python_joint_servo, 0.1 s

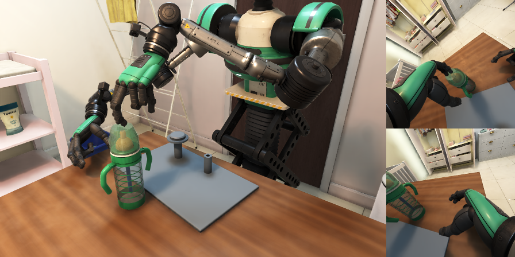R joints 49 32 -40 70 -96 40 -159, 658 -104 61, 0 79 -62, 100 0 0, 82, tips 15 -2 124, 24 95 126, 6 96 125, -10 40 66, -21 39 60. L joints 80 21 -55 87 38 -96 55, 615 62 229, 0 -2 -100, -99 -13 0, 73, tips 15 -2 125, 24 -90 126, 6 -91 125, -10 -40 66, -22 -39 60. Torso joints 240. Base. Camera 920 577 461, -62 -66 -42, -73 69 -1
right.servo_j([0.864, 0.551, -0.703, 1.223, -1.678, 0.699, -2.780])
right.gripper.move(0.082)
right.move_thumb(0.015, -0.002, 0.124)
right.move_index(0.024, 0.095, 0.126)
right.move_middle(0.006, 0.096, 0.125)
right.move_ring(-0.010, 0.040, 0.066)
right.move_little(-0.021, 0.039, 0.060)
left.servo_j([1.396, 0.362, -0.969, 1.517, 0.660, -1.669, 0.966])
left.gripper.move(0.073)
left.move_thumb(0.015, -0.002, 0.125)
left.move_index(0.024, -0.090, 0.126)
left.move_middle(0.006, -0.091, 0.125)
left.move_ring(-0.010, -0.040, 0.066)
left.move_little(-0.022, -0.039, 0.060)
torso.move(0.240)
base.move(0.000, 0.000, 0.000)

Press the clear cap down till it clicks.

right.servo_j([0.864, 0.550, -0.703, 1.221, -1.677, 0.698, -2.781])
right.move_middle(0.006, 0.096, 0.126)
left.servo_j([1.397, 0.370, -0.997, 1.517, 0.671, -1.659, 0.971])
left.move_thumb(0.015, -0.003, 0.125)
left.move_middle(0.006, -0.090, 0.125)
left.move_little(-0.021, -0.039, 0.060)
